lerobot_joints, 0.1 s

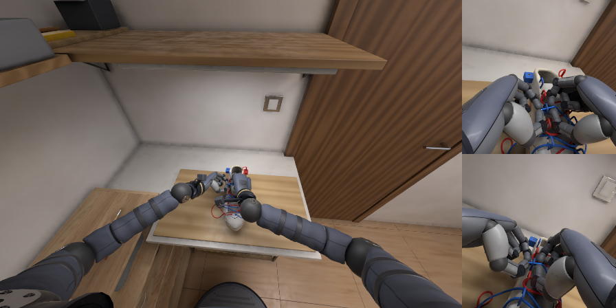R joints 35 22 -73 103 -20 -61 91, 532 35 972, 41 32 -86, 91 -2 42, 0, tips 17 36 106, 19 53 108, 7 44 67, -10 41 59, -22 41 53. L joints 21 37 -47 100 41 -27 67, 528 51 966, 4 -81 -59, -100 -7 3, 0, tips 18 -37 106, 19 -52 108, 7 -43 68, -10 -41 61, -21 -40 55. Torso joints 846. Base. Camera 132 7 1560, 71 6 -70, 8 -100 0
{"right_j1.pos": 34.7, "right_j2.pos": 22.0, "right_j3.pos": -73.5, "right_j4.pos": 103.1, "right_j5.pos": -19.9, "right_j6.pos": -61.3, "right_j7.pos": 90.8, "right_grip.pos": 0, "right_thumb_x.pos": 16.9, "right_thumb_y.pos": 35.5, "right_thumb_z.pos": 106.2, "right_index_x.pos": 18.9, "right_index_y.pos": 53.0, "right_index_z.pos": 108.1, "right_middle_x.pos": 6.7, "right_middle_y.pos": 44.4, "right_middle_z.pos": 66.5, "right_ring_x.pos": -10.3, "right_ring_y.pos": 41.0, "right_ring_z.pos": 59.4, "right_little_x.pos": -21.5, "right_little_y.pos": 40.5, "right_little_z.pos": 53.4, "left_j1.pos": 21.1, "left_j2.pos": 37.1, "left_j3.pos": -47.4, "left_j4.pos": 100.3, "left_j5.pos": 40.8, "left_j6.pos": -27.1, "left_j7.pos": 67.4, "left_grip.pos": 0, "left_thumb_x.pos": 17.6, "left_thumb_y.pos": -37.0, "left_thumb_z.pos": 106.0, "left_index_x.pos": 19.3, "left_index_y.pos": -52.4, "left_index_z.pos": 107.8, "left_middle_x.pos": 6.6, "left_middle_y.pos": -43.5, "left_middle_z.pos": 68.3, "left_ring_x.pos": -10.0, "left_ring_y.pos": -41.1, "left_ring_z.pos": 60.8, "left_little_x.pos": -21.4, "left_little_y.pos": -40.1, "left_little_z.pos": 55.2, "t1.pos": 845.8, "forward.pos": 0.0, "left.pos": 0.0, "turn_left.pos": 0.0}

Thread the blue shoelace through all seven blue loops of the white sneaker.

{"right_j1.pos": 34.7, "right_j2.pos": 22.0, "right_j3.pos": -73.5, "right_j4.pos": 103.1, "right_j5.pos": -19.9, "right_j6.pos": -61.3, "right_j7.pos": 90.8, "right_grip.pos": 2, "right_thumb_x.pos": 16.9, "right_thumb_y.pos": 32.5, "right_thumb_z.pos": 106.2, "right_index_x.pos": 18.9, "right_index_y.pos": 56.0, "right_index_z.pos": 108.1, "right_middle_x.pos": 6.6, "right_middle_y.pos": 44.5, "right_middle_z.pos": 66.6, "right_ring_x.pos": -10.4, "right_ring_y.pos": 41.2, "right_ring_z.pos": 59.3, "right_little_x.pos": -21.0, "right_little_y.pos": 40.3, "right_little_z.pos": 53.8, "left_j1.pos": 21.1, "left_j2.pos": 37.1, "left_j3.pos": -47.4, "left_j4.pos": 100.3, "left_j5.pos": 40.8, "left_j6.pos": -27.1, "left_j7.pos": 67.4, "left_grip.pos": 0, "left_thumb_x.pos": 18.2, "left_thumb_y.pos": -38.8, "left_thumb_z.pos": 104.6, "left_index_x.pos": 19.9, "left_index_y.pos": -50.3, "left_index_z.pos": 106.3, "left_middle_x.pos": 6.6, "left_middle_y.pos": -43.5, "left_middle_z.pos": 68.2, "left_ring_x.pos": -10.1, "left_ring_y.pos": -41.3, "left_ring_z.pos": 61.3, "left_little_x.pos": -21.1, "left_little_y.pos": -40.1, "left_little_z.pos": 55.2, "t1.pos": 845.8, "forward.pos": 0.0, "left.pos": 0.0, "turn_left.pos": 0.0}
